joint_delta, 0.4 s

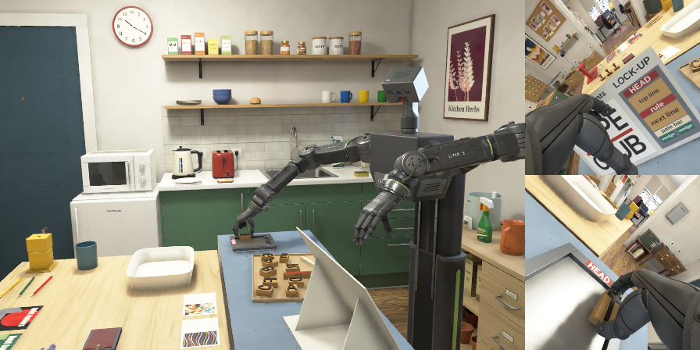R joints 66 70 -95 84 50 -34 55, 542 -455 35, -1 0 -100, 97 -25 -1, 44, tips 12 10 104, 20 67 105, 6 68 105, -8 35 48, -18 34 44. L joints -20 108 14 106 88 -45 29, 512 415 271, 0 0 -100, -100 0 0, 81, tips 13 10 103, 18 -89 104, 3 -90 105, -11 -90 102, -24 -88 86. Torso joints 811. Base. Camera 1171 1290 610, -38 -91 -16, -92 38 -1

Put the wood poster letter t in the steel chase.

R492499499488501513496485t502522496i499488499m499489498r500500500l500501499 B500500500
